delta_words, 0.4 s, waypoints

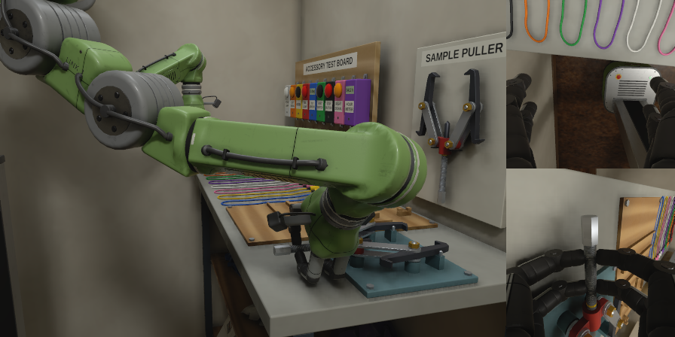R 84 238 574, -17 67 73, -16 -75 65, 6, tips 19 -11 129, 18 11 130, -18 11 130, -18 -11 129. L -187 140 1194, 0 100 0, 31 0 -95, 126, tips 18 74 147, 18 -74 147, -18 -74 147, -18 74 147. Base. Camera 259, 0 18 98, 100 1 0

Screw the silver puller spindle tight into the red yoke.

R right 1 down 1 near 3 tipnear 8 tipright 2 open 4t500497499i500502500m500502500r500499499 L near 1 B500500500
